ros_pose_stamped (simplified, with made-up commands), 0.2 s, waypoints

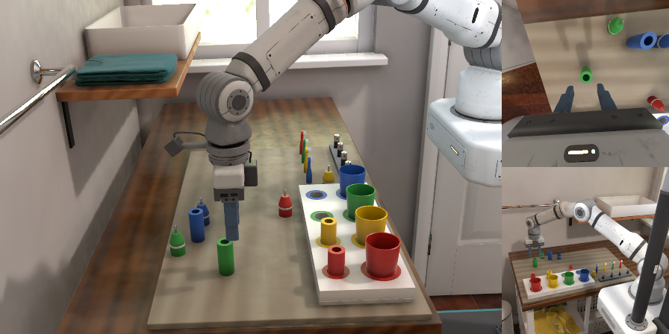R 644 398 108, 0 0 -100, -1 -100 0, 44. Base. Camera 606 1225 570, 0 -92 -40, -100 1 -4
pose: {position: {x: 0.6445, y: 0.3984, z: 0.1075}, orientation: {x: -1.000, y: 0.004, z: -0.001, w: 0.001}}
gripper: {position: 0.0443}
base: {forward: 0.0000, left: 0.0000, turn_left: 0.000}

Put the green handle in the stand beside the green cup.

pose: {position: {x: 0.6564, y: 0.3954, z: 0.0982}, orientation: {x: -1.000, y: 0.004, z: -0.003, w: 0.001}}
base: {forward: 0.0001, left: 0.0000, turn_left: 0.000}
